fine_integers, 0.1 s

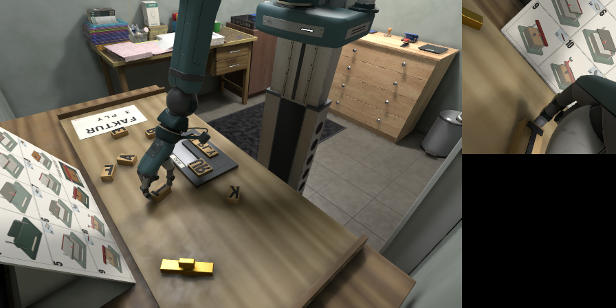R 656 27 38, 0 1 -100, 100 1 0, 31, tips 15 14 124, 15 75 125, 7 44 65. Camera 894 470 534, -60 -51 -62, -67 74 4
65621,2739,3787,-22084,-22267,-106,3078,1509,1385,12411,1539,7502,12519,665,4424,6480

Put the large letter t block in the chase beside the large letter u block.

65581,2656,3790,-23270,-19683,-1497,1561,1531,2045,12408,1598,6831,12427,667,4434,6482
